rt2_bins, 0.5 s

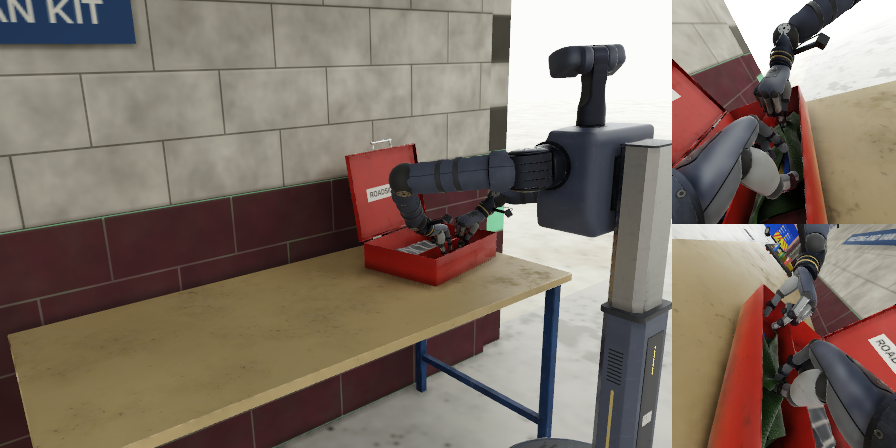R 592 -101 83, 21 22 -95, 14 96 25, 0, tips 15 41 125, 22 55 126, 7 45 63, -10 43 56, -22 42 51. L 542 20 96, -10 -38 -92, -45 84 -30, 20, tips 15 -22 124, 15 -69 126, 6 -44 74, -10 -40 66, -21 -39 58. Base. Camera -775 1375 697, 80 -54 -25, -56 -82 -4

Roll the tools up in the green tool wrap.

0 128 128 128 128 128 128 254 128 128 128 128 128 128 128 128 128 128 128 128 128 128 128 137 148 137 120 99 161 209 128 127 128 128 128 128 128 128 128 128 128 128 128 128 129 128 128 128
